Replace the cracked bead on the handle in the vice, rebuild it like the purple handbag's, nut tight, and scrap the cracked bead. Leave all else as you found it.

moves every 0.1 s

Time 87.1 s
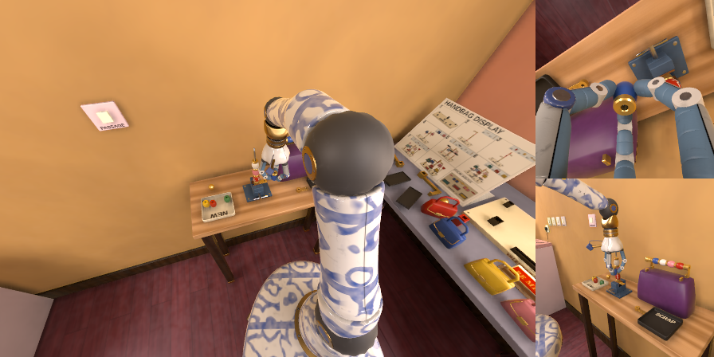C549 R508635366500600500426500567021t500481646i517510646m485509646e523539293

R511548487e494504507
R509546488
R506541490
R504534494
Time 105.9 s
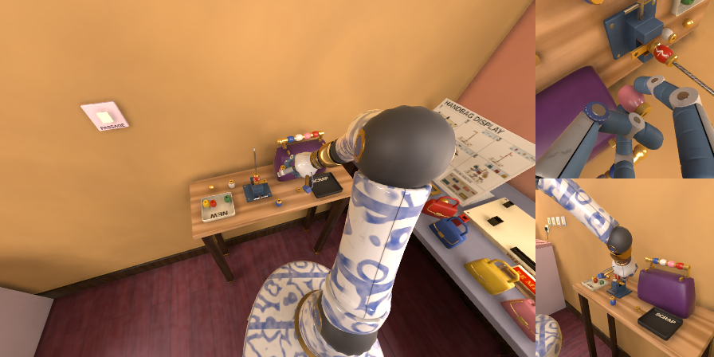C549 R518641375441574533436433536032t500528602i519509648m480510649e540539294

R513549501
R510547500
R507542500
R503531500
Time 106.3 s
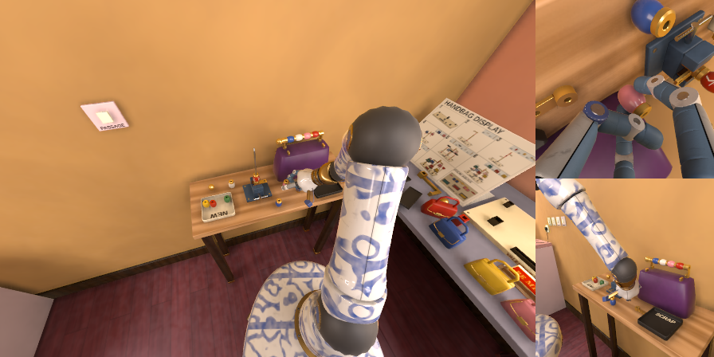C549 R522661375441574532436433536032t500528602i519509648m480510649e543547309

R501522500
R500516500
R500513501
R500507500
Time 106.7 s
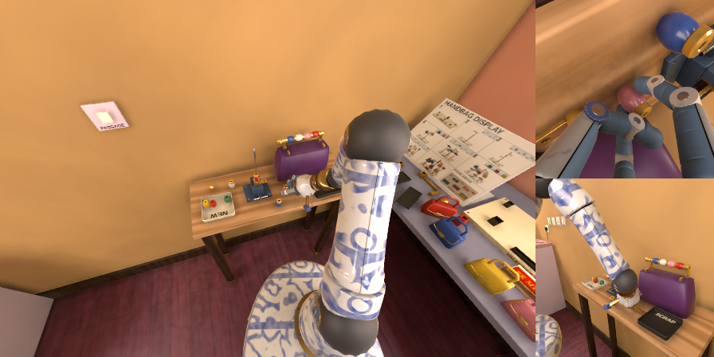C549 R522668375441574533435433536032t500528602i519509648m480510649e545551314

hold
hold
hold
Rt500500501i504502500m495503500
Ri504502499m496502499
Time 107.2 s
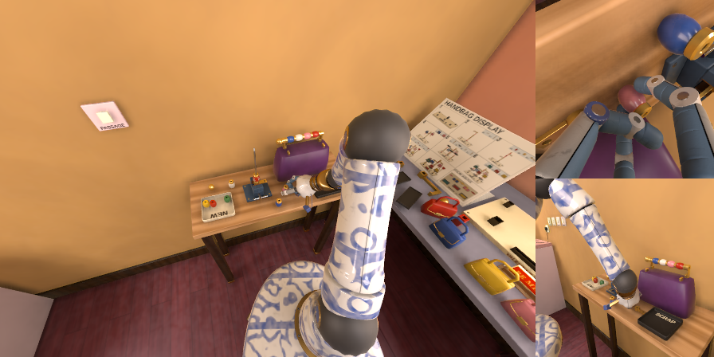C549 R522668375441574533435433537033t500528602i520509648m480510649e545551315

hold
Ri504503499m496503499
Ri504504500
hold
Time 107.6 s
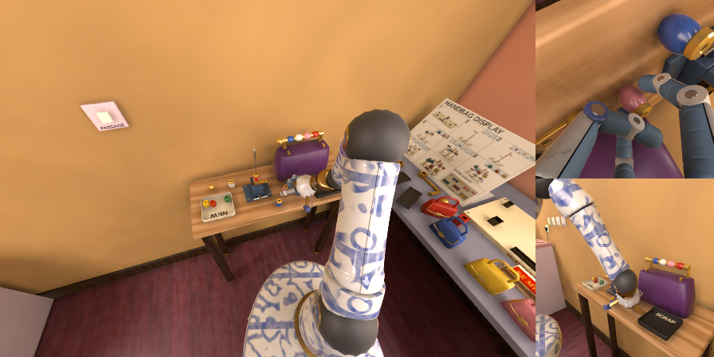C549 R522668375441574533435433537040t500528603i524512647m475513647e545551315

Ri502503500
hold
Rm500501499
Rt500500499
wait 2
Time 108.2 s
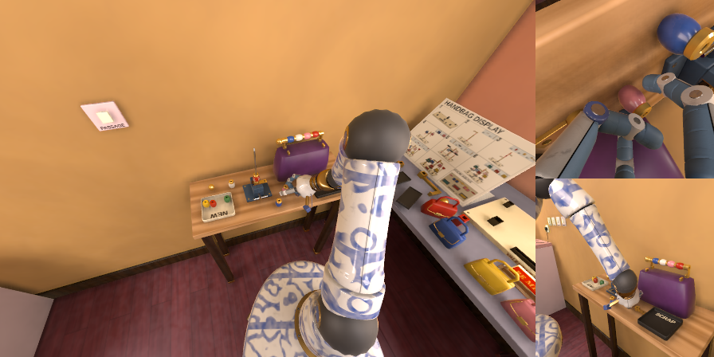C549 R522668375441574533435433537043t500528602i526515647m474515646e545551315

R500490500
R500480500
R498472499
R494469499
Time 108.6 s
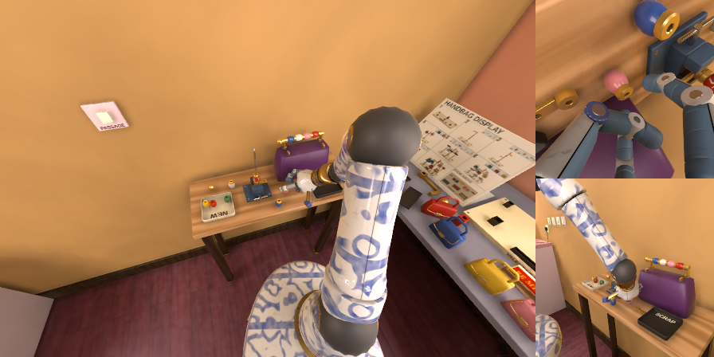C549 R521659375442574533435433537043t500528602i526515647m474515646e543547309

R485469496
R475471494
R466475492
R460481492
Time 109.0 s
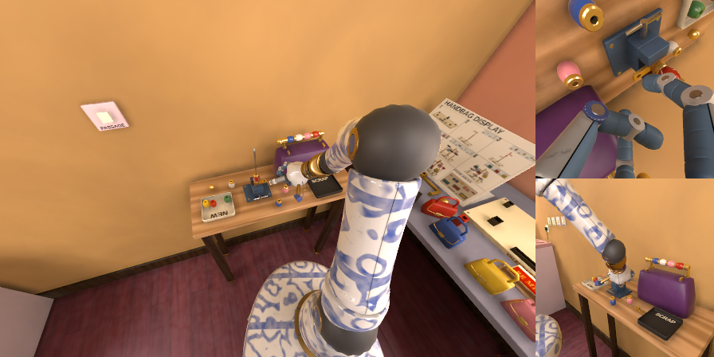C549 R509647372442574533435433537043t500528602i526515647m474515646e539540298

R462488496
R466494501
R474498505
R482500508
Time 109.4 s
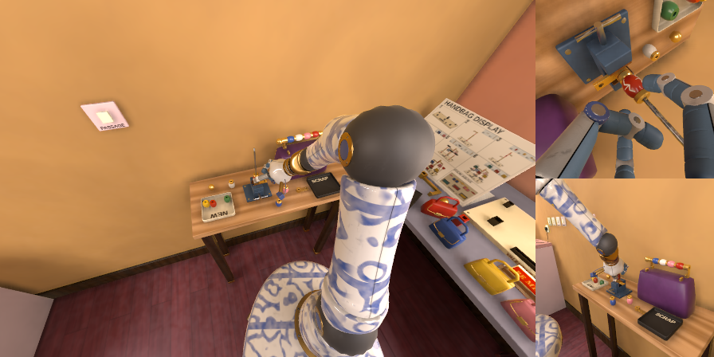C549 R496645373442575533435433537043t500528602i526515647m474515646e535539295

R486500508
R488499507
hold
R498500501
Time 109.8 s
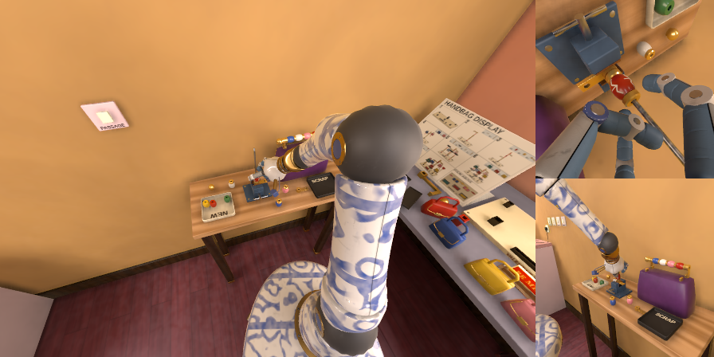C549 R492645375442574533435433536043t500528602i526515647m474515646e533540297

R500500500
hold
Ri495497500m503498501
Rt500500501i496498501
Rm504498501
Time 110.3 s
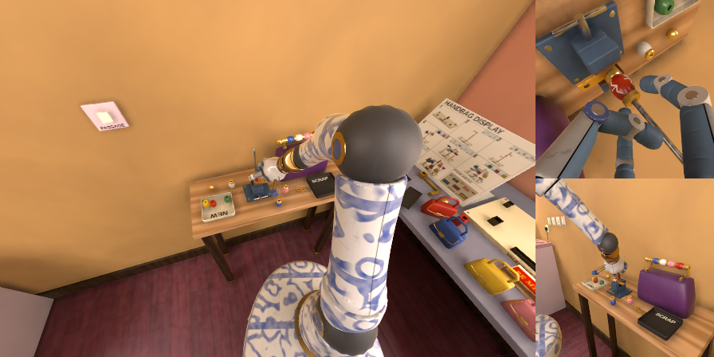C549 R492645375442574533435433536039t500528602i523513648m476514647e533540297

Ri496498501m504498501
Rm504498501
Ri496498501
Ri496497500m504498501
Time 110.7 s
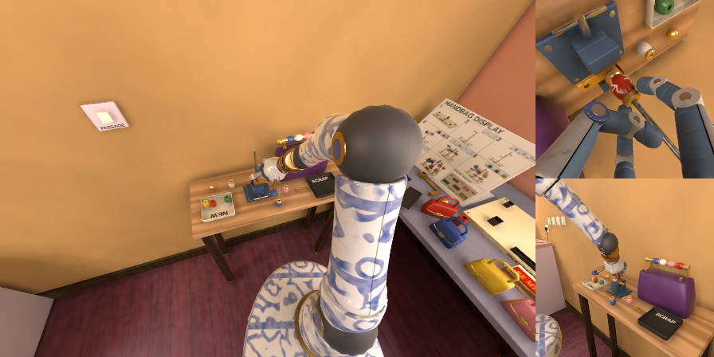C549 R492645375442574533435433536034t500528603i520511649m480512648e533540297

Rt500500499i495497499m504497500
Ri494496499m505497500
Ri494497499m506496499
Rm507496498
Rt500500501i493497498
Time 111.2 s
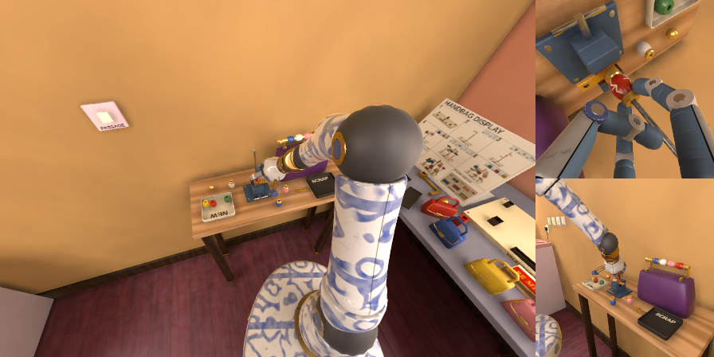C549 R492645375442574533435433536029t500528602i517509649m483509649e533540297

hold
Ri493497497m506498498
Rt500500499
R500498500
R500495501
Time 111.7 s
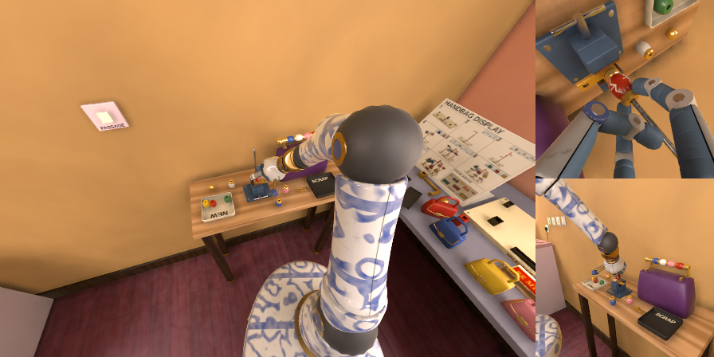C549 R492644375442574533435433536028t500528602i516508649m483509649e533540297

R500489501
R500482500
R500477499
R500475499
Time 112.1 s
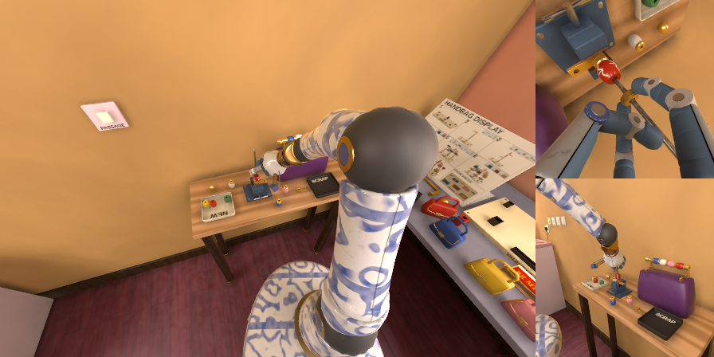C549 R491636376442574533435433536028t500528602i516508649m483509649e534538292

R501473500
R501472499
R500472499
R500472499
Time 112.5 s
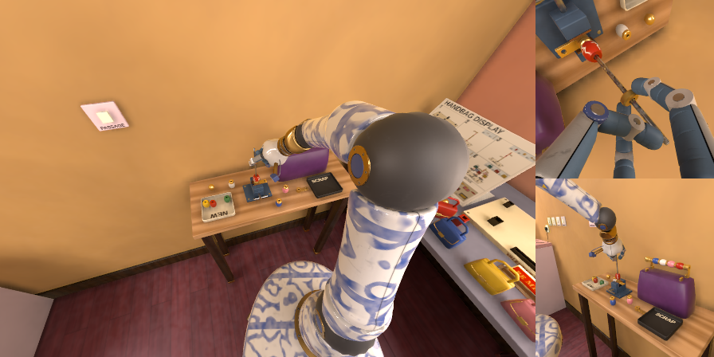C549 R491624376442574533435433536028t500528602i516508649m482509649e534535285

R501472499
R501472500
R501472499
R501474499
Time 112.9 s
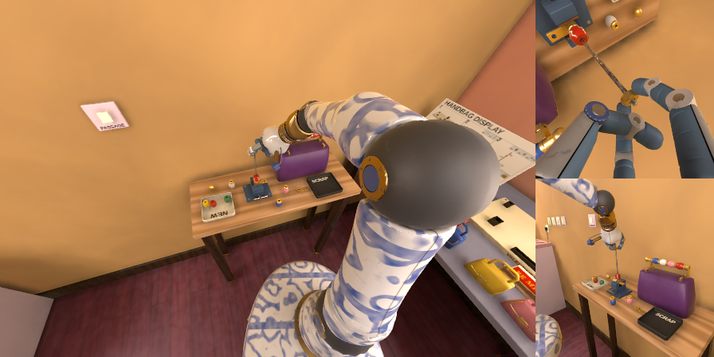C549 R492612376442574533435433536028t500528602i516508649m482509650e535534280

R500476499
R498481499
R492492497500499500500
R484504494500497500500
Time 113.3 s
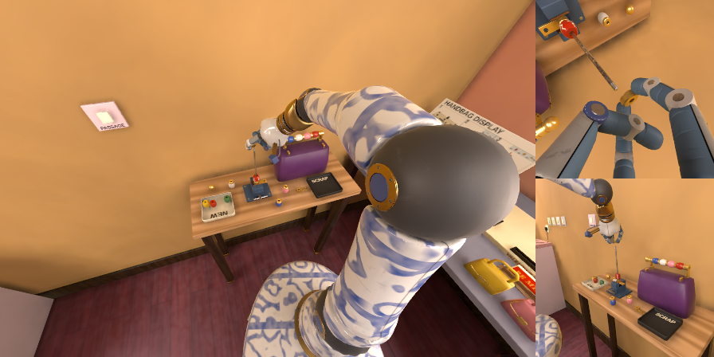C549 R489606375442574532435433536028t500528602i516507648m482509649e536533277

R476517491500496501500
R471527488500496501500
R469533486500495500500
R469536486500494500500
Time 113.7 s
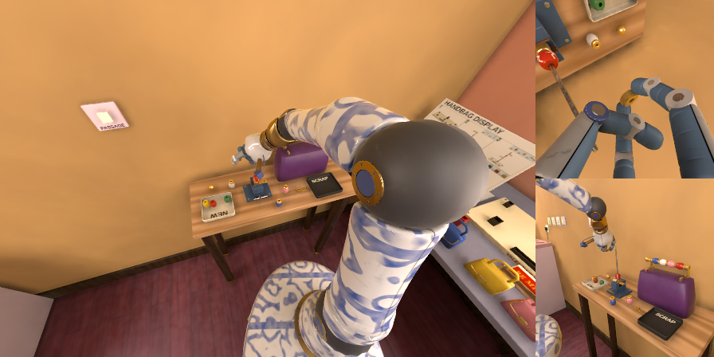C549 R476618369439574528432433531028t500528602i516507648m482509649e533534280

R470537487500495500500
R470538487500495500500
R470538487500494500500e484508521
R470538488500495500500
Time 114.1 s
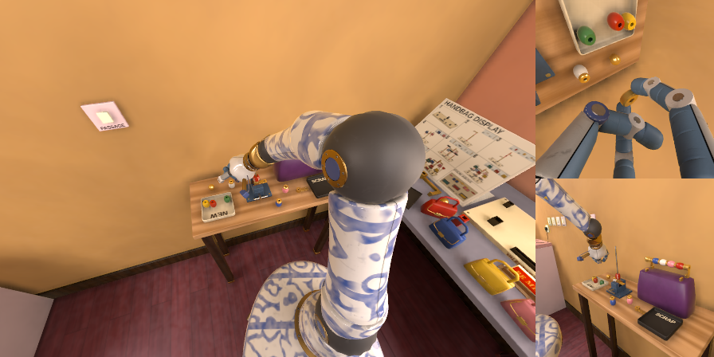C549 R463636363437574522430433525028t500528602i516507648m482509649e528537289

R469538488500495500500
R470536489500495500500
R474535491500495500500
R480532493500496500500
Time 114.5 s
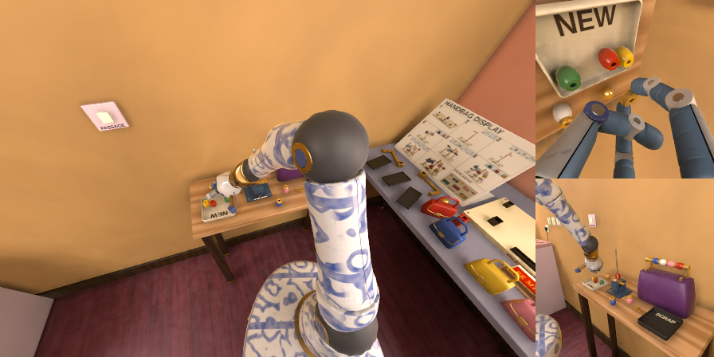C549 R450652358436575517428434520028t500528602i516507648m482509649e521543300

R489525497500498501500
R497518499500499501500
R500509500
hold
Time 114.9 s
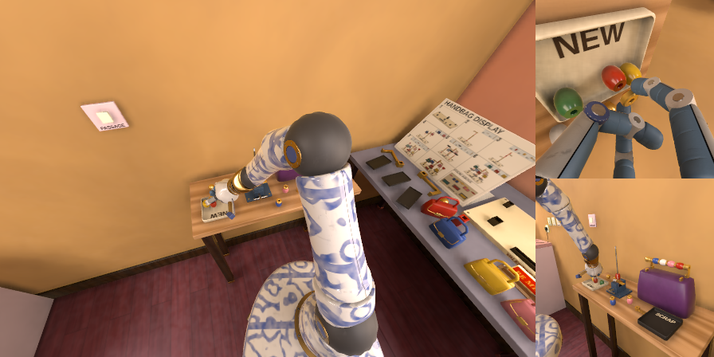C549 R448659357435574516428433519028t500528602i516507648m482509649e519547306

hold
hold
hold
R502504499
R502508497
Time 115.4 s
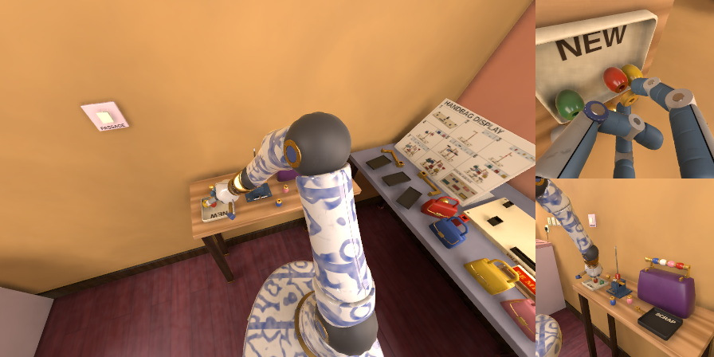C549 R449660357435574516428433519028t500528602i516507648m482509649e519548307

R501508498
R501506500
hold
R500501500
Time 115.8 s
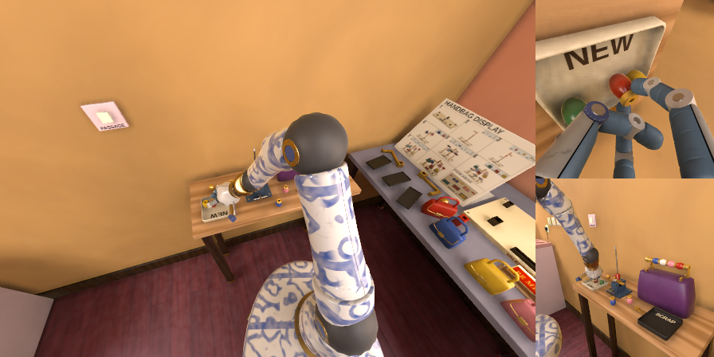C549 R449662357435574516428433519028t500528602i516507648m482509649e519549308

hold
hold
R500498500
hold
R499499500
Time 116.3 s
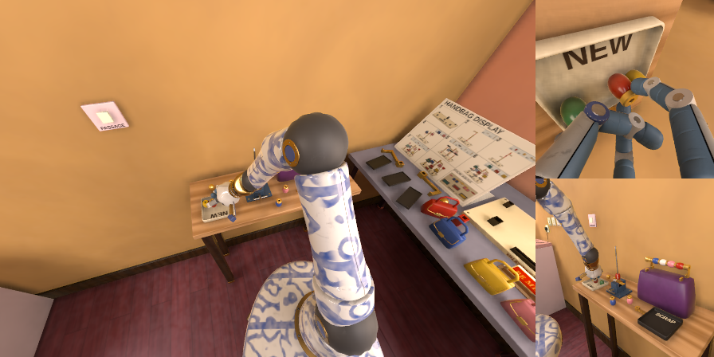C549 R449662357435574516428433519028t500528602i516507648m482509649e519549308

hold
R499500500
R500501500
hold
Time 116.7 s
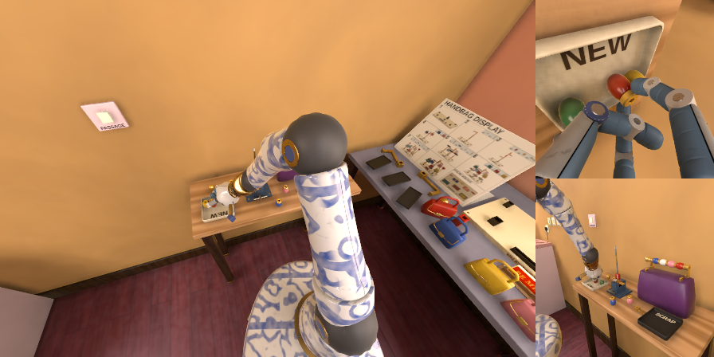C549 R449662357435574516428433519028t500528602i516507648m482509649e518549308

hold
hold
Rt500500501i504502500m496502500
hold
hold
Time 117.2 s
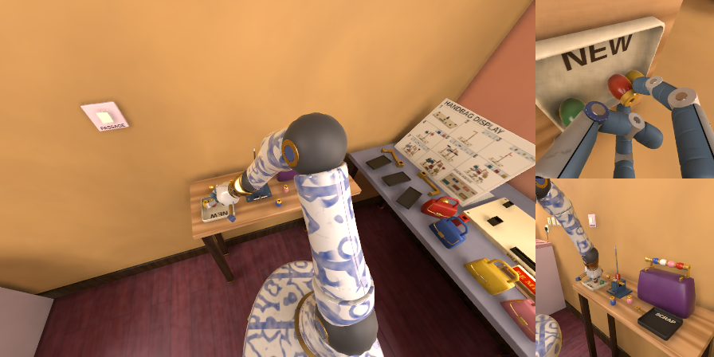C549 R449662357435574516428433519032t500528602i519509648m480510649e518549308

Ri503502499m497502499
Ri503503499m497503499
Ri503503499m497503499
Ri503503499m497503499
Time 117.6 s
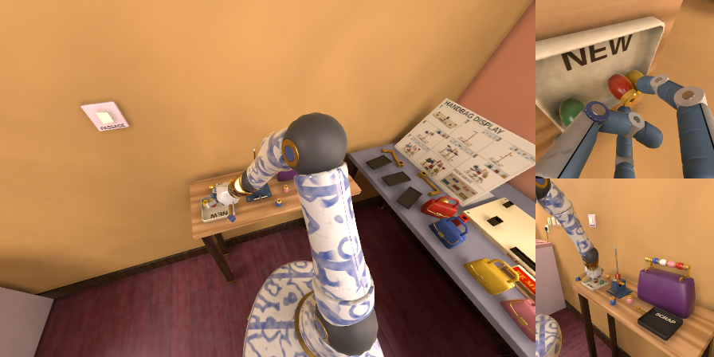C549 R449662357435574516428433519037t500528603i522511647m477513648e518549308

Ri503503499m497503499
Ri504503500m497502499
Rm498501499
hold
Ri501501500
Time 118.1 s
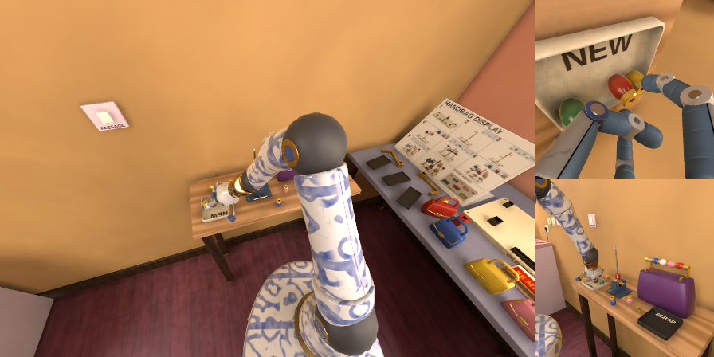C549 R449662357435574516428433519043t500528603i526514647m474515647e518549308

R500498500
R500490500
R501481499
R508478497500501500500t500500499
